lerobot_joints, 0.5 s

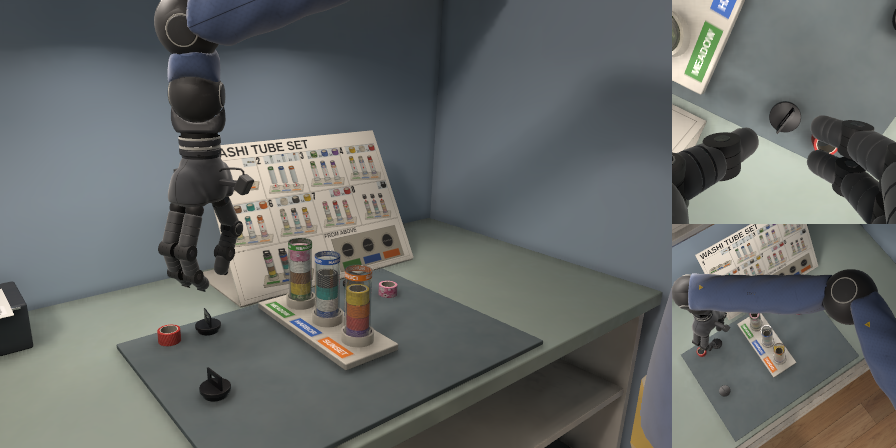R joints 90 2 -115 61 -68 12 28, 902 88 114, -1 0 -100, -55 83 0, 40, tips 0 -32 177, 15 31 178, -15 31 178. Torso joints 851. Base. Camera 80 304 442, 84 -45 -29, -47 -88 1
{"j1.pos": 90.1, "j2.pos": 1.7, "j3.pos": -114.6, "j4.pos": 61.2, "j5.pos": -68.2, "j6.pos": 11.7, "j7.pos": 28.1, "grip.pos": 27, "thumb_x.pos": 0.0, "thumb_y.pos": -32.2, "thumb_z.pos": 176.7, "index_x.pos": 15.2, "index_y.pos": 30.6, "index_z.pos": 178.2, "middle_x.pos": -15.2, "middle_y.pos": 30.7, "middle_z.pos": 178.1, "t1.pos": 850.8, "forward.pos": 0.0, "left.pos": 0.0, "turn_left.pos": 0.0}

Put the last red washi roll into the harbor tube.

{"j1.pos": 85.3, "j2.pos": -5.6, "j3.pos": -115.8, "j4.pos": 51.6, "j5.pos": -66.4, "j6.pos": 11.3, "j7.pos": 27.0, "grip.pos": 27, "thumb_x.pos": 0.0, "thumb_y.pos": -32.3, "thumb_z.pos": 176.6, "index_x.pos": 15.2, "index_y.pos": 31.6, "index_z.pos": 178.1, "middle_x.pos": -15.2, "middle_y.pos": 30.8, "middle_z.pos": 178.0, "t1.pos": 850.9, "forward.pos": 0.0, "left.pos": 0.1, "turn_left.pos": 0.0}
